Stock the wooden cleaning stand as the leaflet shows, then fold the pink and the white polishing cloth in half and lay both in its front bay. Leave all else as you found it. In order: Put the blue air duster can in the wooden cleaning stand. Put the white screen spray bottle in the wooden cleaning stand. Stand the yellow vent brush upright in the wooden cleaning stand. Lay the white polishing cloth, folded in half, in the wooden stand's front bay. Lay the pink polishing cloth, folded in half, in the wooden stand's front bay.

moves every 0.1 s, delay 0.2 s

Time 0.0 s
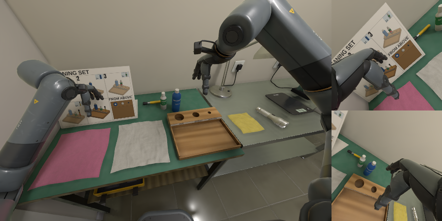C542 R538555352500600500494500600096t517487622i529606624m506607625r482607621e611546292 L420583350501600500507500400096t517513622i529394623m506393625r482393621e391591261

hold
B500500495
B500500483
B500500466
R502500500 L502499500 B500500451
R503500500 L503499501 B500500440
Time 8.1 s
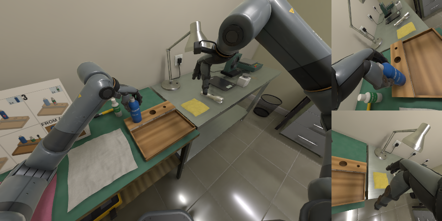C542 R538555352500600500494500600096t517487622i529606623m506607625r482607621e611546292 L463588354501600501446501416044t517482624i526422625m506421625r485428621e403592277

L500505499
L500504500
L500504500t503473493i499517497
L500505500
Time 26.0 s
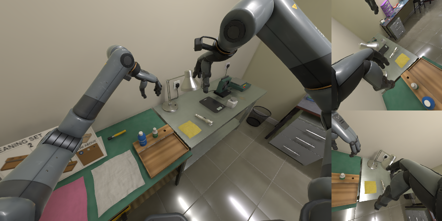C542 R538554352500600500494500600096t517487622i529606623m506607625r482607621e611545292 L484580369500600503409501458050t517487623i527420625m506420625r484420621e419579297

R500481500e500481500 L500481500e500481500
R500484500e501483500 L500484500e500483499
R500488500e501485499 L500488500e500485498
R500493500e501490499 L500492500e500490499
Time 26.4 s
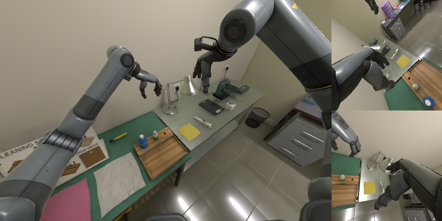C542 R538554352500600500494500600096t517487622i529606623m506607625r482607621e611545292 L484581369500600503409501458050t517487623i527420625m506420625r484420621e419579297

R500497499
hold
hold
hold
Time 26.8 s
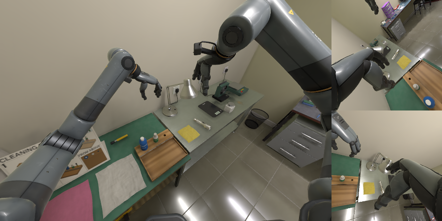C542 R538556352500600500494500600096t517487622i529606623m506607625r482607621e611546292 L484583369500600503409501458050t517487623i527420625m506420625r484420621e419581297

hold
R503508499 L493507500500496499500t500498500i500502500m500502499r500502500
R507519498 L486516501499492499500t500496500
R513532497 L477526501499486499500t501489499i500506499m500503499
R516541496 L471534502499482498500t500497500i500501500m500501500
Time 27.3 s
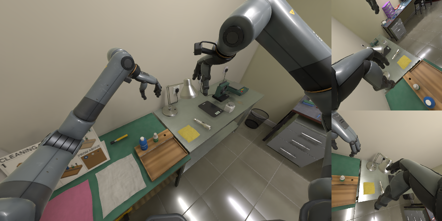C542 R538557352500600500493500600096t517487622i529606623m506607625r482607621e612547291 L483583369500600503410501456049t517486623i527420625m506420625r485421621e418581296

R518547495 L467540502499480497500t500502500
R519549494 L466541502500478498500
R520550494 L465541502500478498500
R520549495 L465542502499478497500
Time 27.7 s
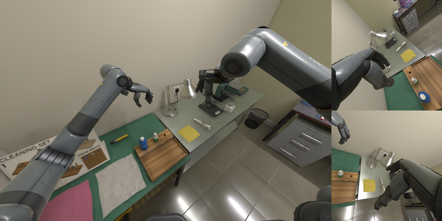C542 R544571351500600500493500600096t517487622i529606623m506607625r482607621e619551281 L473595370502600502422503438040t517480623i526424624m506423624r485422621e411591286

R520550495 L465543503499478497500
R520551496 L465542503499478498500
R520550496 L465542503499478498500
R520550495 L466542502500478498500
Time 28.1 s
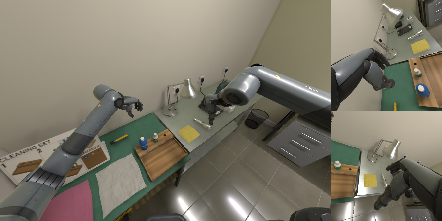C542 R554597348501600500493500600096t517487622i529606623m506607625r482607621e625552268 L456616371507600502451505413045t517484623i526423625m506422624r485422621e407600273

R520550495 L466542502500478498500
R520550495 L466542502499478498500
R519547496 L466542502499479498500
R517543496 L466542503500479498500
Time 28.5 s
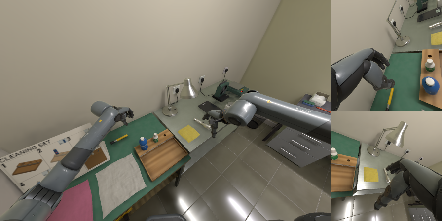C542 R563619346500600500493500600096t517487622i529606623m506607625r482607621e628553261 L441635372510599504483505402045t517484623i526423625m506422624r485422621e407607263

R513533497501501500500 L466543503499478498500
R508521498 L466542502499478498500
R504510499500500500500 L466542502500478498500
R501503499 L466542502500478498500
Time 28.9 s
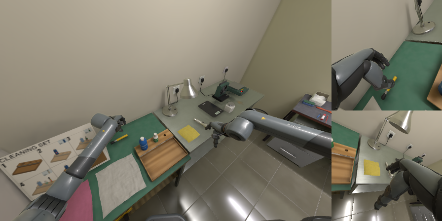C542 R570638344500600500494500600096t517487622i529606623m506607625r482607621e628558258 L426653373512599505516503401045t517484623i526423625m506422624r485422621e412612258

L468539502499479498500
L472535503499481498500
L479527502500485499500
L487517502500490499500
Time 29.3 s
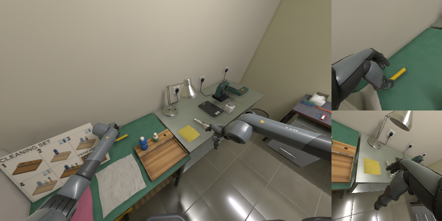C542 R571640344500600500493500600096t517487622i529606623m506607625r482607621e628559258 L411672374514599508547501412045t517484623i526423625m506422624r485422621e419615259

L493507501
hold
L500500500
hold
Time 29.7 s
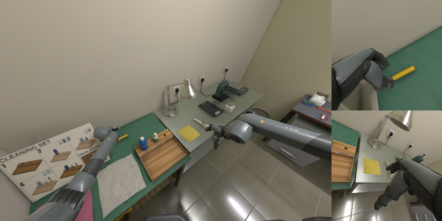C542 R571640344500600500494500600096t517487622i529606623m506607625r482607621e628559258 L404680375514598510561499421045t517484623i526423625m506422624r485422621e422615263

L500501501
L500506501
L501513501501500501500
L501520500
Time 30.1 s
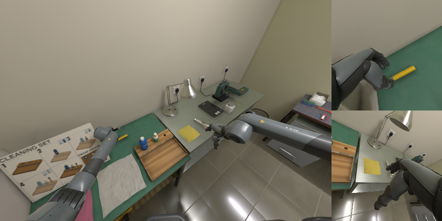C542 R571640344500600500494500600096t517487622i529606623m506607625r482607621e628559258 L403681375514598510561499421045t517484623i526423625m506422624r485422621e422615263

L500523500
L501520500
L501515500
L500511499
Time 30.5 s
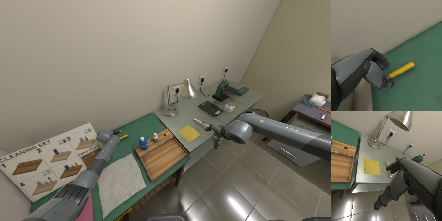C542 R571640344500600500494500600096t517487622i529606623m506607625r482607621e628559258 L404688375513599511561500421045t517484623i526423625m506422624r485422621e425615266

L500508500
L500504500
hold
hold
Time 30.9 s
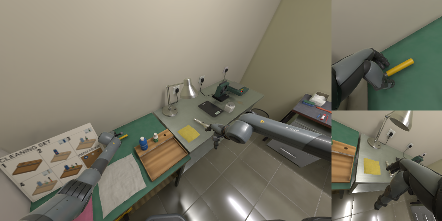C542 R571640344500600500494500600096t517487622i529606623m506607625r482607621e628559258 L404694375513599511561501421045t517484623i526423625m506422624r485422621e426614269

L500501500
L500502500
hold
L500502500
hold
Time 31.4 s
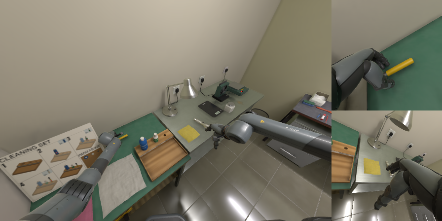C542 R571640344500600500494500600096t517487622i529606623m506607625r482607621e628559258 L404695376513598511561501421045t517484623i526423625m506422624r485422621e427614269

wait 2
L500501500
L500502500
L500503500
hold
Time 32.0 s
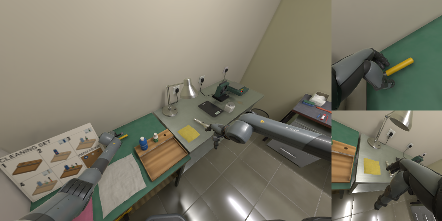C542 R571640344500600500494500600096t517487622i529606623m506607625r482607621e628559258 L404695376513599511561501421045t517484623i526423625m506422624r485422621e427614270

L500502499500500499500m500500501
hold
Lm500500501
Lr500499500
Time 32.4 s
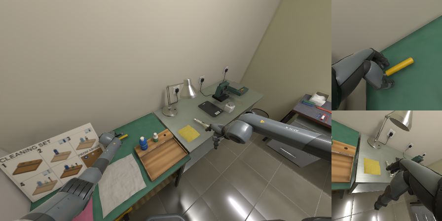C542 R571640344500600500494500600096t517487622i529606623m506607625r482607621e628559258 L404695376513599511561501421045t517484623i526423625m506423624r485423621e427614270

Lm500499501
Lt500495500i499505500m500505500r501506500
Lt500489500i499511500m500511500r501512500
Lt500488500i499512500m500512500r501512500
Lt500490500i499512500m500513500r501512500
Lt500491500i499511500m500513500
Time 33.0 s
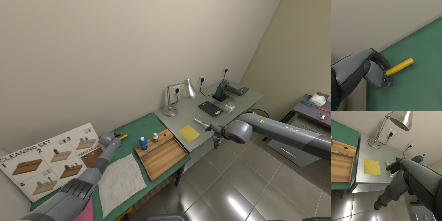C542 R571640344500600500494500600096t517487622i529606623m506607625r482607621e628559258 L404695376513598512561501421038t517480623i526427625m506425625r485427621e427614270

Lt500491501i500505500m500508500r500506500
Lt500496500i500505499m500507499r500505500
Lt501495498i500506498m500502499r500502499
Lt502480492i499514495m500505497r500505498
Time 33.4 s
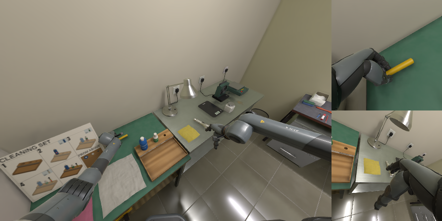C542 R571640344500600500494500600096t517487622i529606623m506607625r482607621e628559258 L404695376513598512561501420015t517470624i525439625m506438625r486438622e427614270

Lt504467485i498520492m500508496r501506498
Lt505464482i498522490m500509496r500506498
Lt505463481i498523489m500509496
Li498524489r501507498
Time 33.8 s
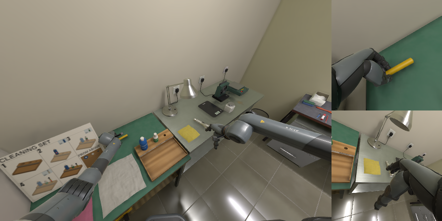C542 R571640344500600500494500600096t517487622i529606623m506607625r482607621e628559258 L404695376513598511561501420012t517468623i525440625m506440624r486440621e427614270

Lt505465482
Lt505466483i498523489
L501497499t505468485i498522491m500508497
L502488499t505469486i498521491
L506477501501501502500m500507497
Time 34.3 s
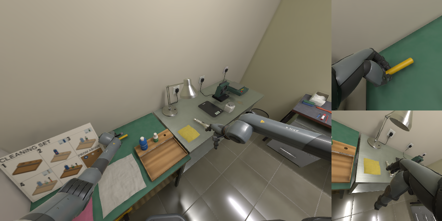C542 R571640344500600500494500600096t517487622i529606623m506607625r482607621e628559258 L404695376513598511561501420011t517468623i525440625m506440624r486440621e427614270

L514469501502505507500t504470487i498521491
L524467501502510513500t503471487i498520491m500506497
L534471501503514518500t503472488r500505498
L540475501504515520500
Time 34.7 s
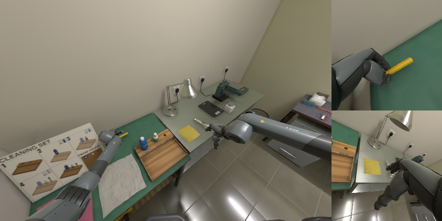C542 R571640344500600500494500600096t517487622i529606623m506607625r482607621e628559258 L407686376509599512558505419011t518468623i525440625m506440624r486441621e426616264

L542476502505516521500
L542476502504517521500
L542477501504517521500e500501496
Re500504498 L541478501504516521500e499500499
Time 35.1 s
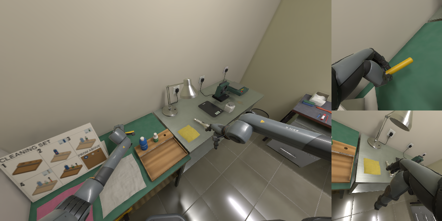C542 R571640344500600500494500600096t517487622i529606623m506607625r482607621e628559258 L423674376483597519534524409011t517468623i525440625m506440624r486441621e427619257

L541479501504516521500
L543481501504517521500
L544485501504517521500
L544489501505516521500
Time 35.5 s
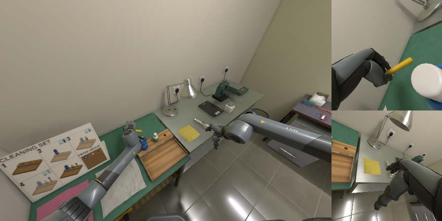C542 R571640344500600500494500600096t517487622i529606623m506607625r482607621e628560257 L440664377459585532501535406011t517468623i525440625m506440624r486441621e428620257

L544492501505516521500
L544496501504516521500
L544499501504516521500
L546502501504517521500m500505498
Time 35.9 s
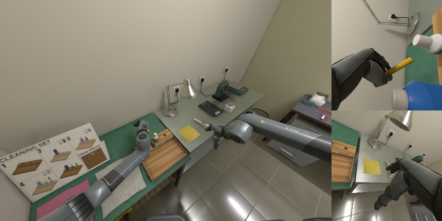C542 R571640344500600500494500600096t517487622i529606623m506607625r482607621e628560257 L457658378445569547470537412011t517468623i525440625m506440624r486441621e430619260

L547504501504517521500
L545504501504516520500
L545504501504516520500
L541506501503516520500
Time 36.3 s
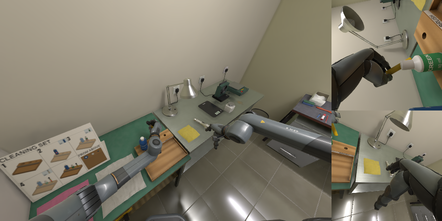C542 R571640344500600500494500600096t517487622i529606623m506607625r482607621e628560257 L480657379440543568435525428011t517468623i525440625m506440624r486441621e435617266

L534509501503514517500
L524513500502510512500
L512516500
L504513500
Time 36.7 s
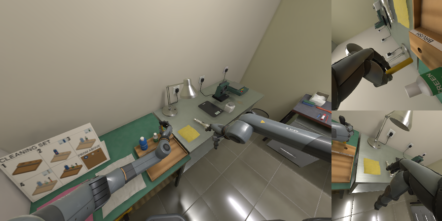C542 R571640344500600500494500600096t517487622i529606623m506607625r482607621e628560257 L498660380448521583416506446011t517468623i525440625m506440624r486441621e442615273

L501506500
hold
hold
hold
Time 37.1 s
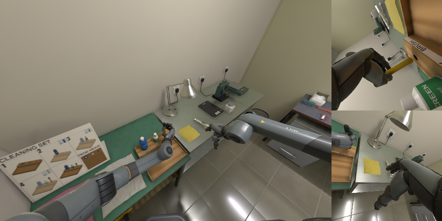C542 R571640344500600500494500600096t517487622i529606623m506607625r482607621e628560257 L502665380450518585414503449011t517468623i525440625m506440624r486441621e446613275

L501502500498500502500
L502504500497501504500
L502505499497501503500
L501505500
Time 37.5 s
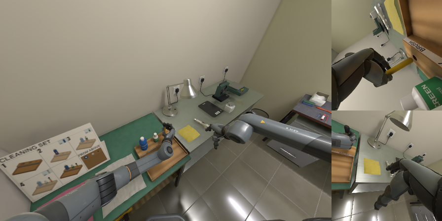C542 R571640344500600500494500600096t517487622i529606623m506607625r482607621e628560257 L502665380450519585414500449011t517468623i525440625m506440624r486441621e447613275

L500506500
L500505500t502472488m500504499r500506498
L500505500
L500506500
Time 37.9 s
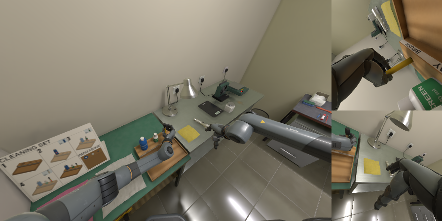C542 R571640344500600500494500600096t517487622i529606623m506607625r482607621e628560257 L502668380450520585413497450011t517468623i525440625m506440624r486441621e448613275

L500505500
R500500500 L499505500
L500505500t502473489i498519492
L500505500
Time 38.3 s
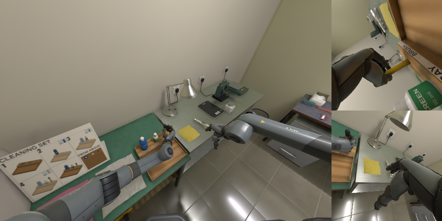C542 R571640344500600500494500600096t517487622i529606623m506607625r482607621e628560257 L502670380450520585414498450012t517468623i525440625m506440625r486440621e450613276

L500505500
L499506499
L500505499
L500505500
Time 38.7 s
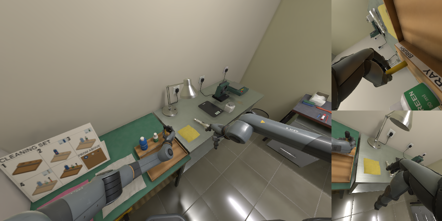C542 R571640344500600500494500600096t517487622i529606623m506607625r482607621e628560257 L502673380451520585413498450012t517468623i525440625m506440625r486441621e452612276

L500506500
L500506500
L500505500
L500505500
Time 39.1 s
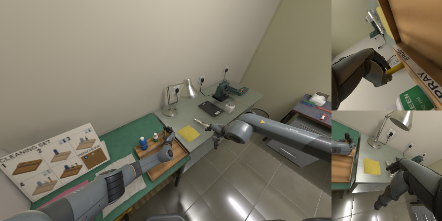C542 R571640344500600500494500600096t517487622i529606623m506607625r482607621e628560257 L502675380450520585413498450012t517468623i525440625m506440625r486441621e454612277

L500504500
L500502500500500500500
hold
hold
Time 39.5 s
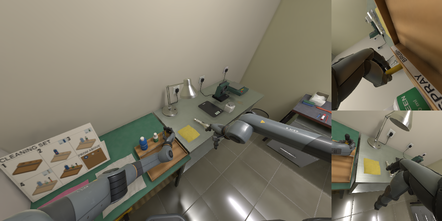C542 R571640344500600500494500600096t517487622i529606623m506607625r482607621e628560258 L502677380450520585414498450012t516468623i525440625m506440625r486440621e456611278

Lt502481493i499513495m500503499r500505498
Lt501494499i500504499m500501500r500501499
Lt500501500i500499500m500499500r500499500
Lt500501500i500498500m500498500
Lt500501500i500498500m500497500r500498500
Lt500501500i500498500m500497500r500497500
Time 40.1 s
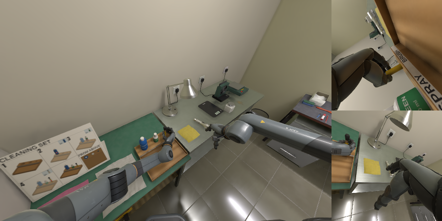C542 R571640344500600500494500600096t517487622i529606623m506607625r482607621e628560258 L502677380450520585414498450014t516470623i525440625m506440625r486440621e457611278

Lt500505500i501493500m500494500r499492500
Lt501508500i501491500m500491500r499490500
Lt501506500
hold
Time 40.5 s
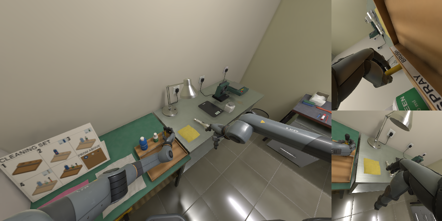C542 R571640344500600500494500600096t517487622i529606623m506607625r482607621e628560257 L502677380450520585414498450020t516472623i525436625m506436625r486436621e457611277

hold
hold
L500499498
L505498491
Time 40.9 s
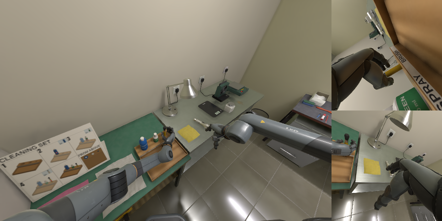C542 R571640344500600500494500600096t517487622i529606623m506607625r482607621e628560257 L502677380450520585414498450033t517478623i526429625m506428625r485428621e457611277

L510495483
L513485478
L513475477
L510465482e479509485
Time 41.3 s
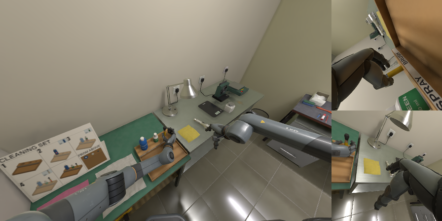C542 R571640344500600500494500600096t517487622i529606623m506607625r482607621e628560257 L505676376451520585413498450033t517478623i526428625m506428625r485428621e454613275

L506462489
L503470494
L502480497
L502490498
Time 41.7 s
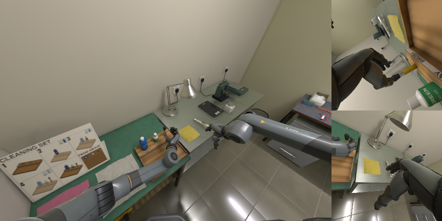C542 R571640344500600500494500600096t517487622i529606623m506607625r482607621e628560258 L509664369451520585413498450033t517478623i526428625m506428625r485428621e445617268

hold
hold
hold
hold
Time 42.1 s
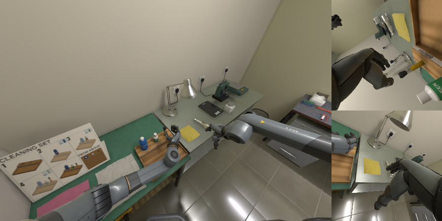C542 R571640344500600500494500600096t517487622i529606623m506607625r482607621e628560257 L509657368451520585413498450033t517478623i526428625m506428625r485428621e444618266

R498500500500501501500
R494499499499502504500
R489498498499504508500
R485498498498507511500e499502502
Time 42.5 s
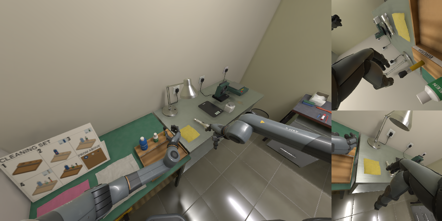C542 R570640344499600500495500600096t517487622i529606623m506607625r482607621e628560257 L510657368450520585413498450033t517478623i526428625m506428625r485428621e444618267

R479497498497509515500e500502502
R474494498497511519500e499505501
R471492498495513522500e499506501
R468489498494515526500e499506501
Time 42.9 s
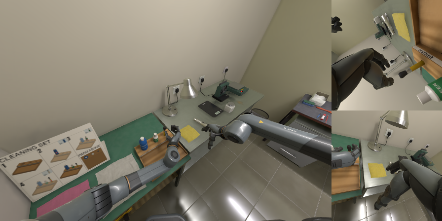C542 R563639343483598498504503600096t517487622i529606623m506607625r482607621e628561258 L510657368451520585413498450033t517478623i526428625m506428625r485428621e444618267

R465485498492517529500e498507502
R463482499489519531500e499508502
R463478501487521534500e498510502
R464474502485522537500e498510501
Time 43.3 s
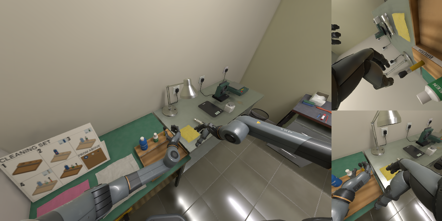C542 R545633342441581497525521594096t517487622i529606623m506607625r482607621e627564259 L510657368450520585413498450033t517478623i526428625m506428625r485428621e444618267

R466471504482524539500e497509503
R469469506479525540500e497511503
R473466508476525542500e496512503
R478466510472525543500e496512503
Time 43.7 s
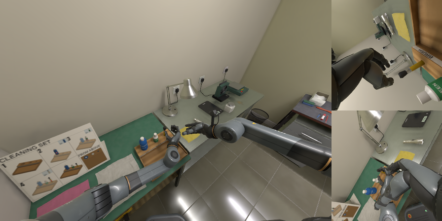C542 R529619344408537510532561573096t517487622i529606623m506607625r482607621e626568260 L509657368450520585414498450033t517478623i526428625m506428625r485428621e444618267

R483467512469525544500e496512503
R487470513467525545500e495513503
R491473514464524546500e495513503
R495477515462523546500
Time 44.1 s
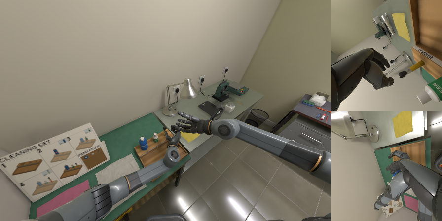C542 R520603350411486543499596529096t517487622i529606623m506607625r482607621e625573261 L510657368450520585413498450033t517478623i526428625m506428625r485428621e444618267

R498481515461521546500
R500486515459520547500
R501491514458519547500
R501494513458519548500
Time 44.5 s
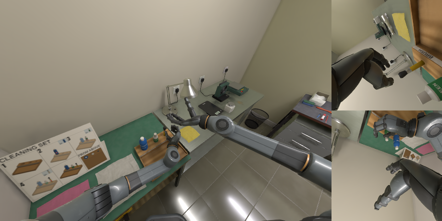C542 R519593358450473582436575485096t517487622i529606623m506607625r482607621e622578263 L510657368450520585413498450033t517478623i526428625m506428625r485428621e444618267

R502497514457520550500
R505500515460522548500e490517503
R509506515465524542500e491515503
R512515512468526536500e491513503
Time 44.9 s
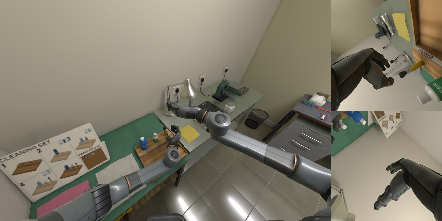C542 R522592365486512598401498487096t517487622i529606623m506607625r482607621e619584265 L510657368450520585414498450033t517478623i526428625m506428625r485428621e444618267

R511523506469526531500e491512504
R508530500469524526500e491511504
R506535493469522522500e492510504
R503536487470521519500e492509504
